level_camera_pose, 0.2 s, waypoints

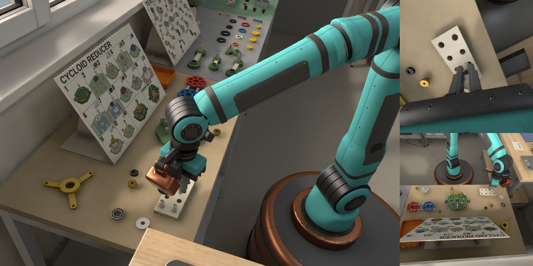R 13 667 565, 0 100 0, 84 0 -54, 11. Camera 1465, 6 64 76, 100 -10 0
R503667391500600500584500446011

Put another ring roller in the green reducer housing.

R505662405500600500584500446000
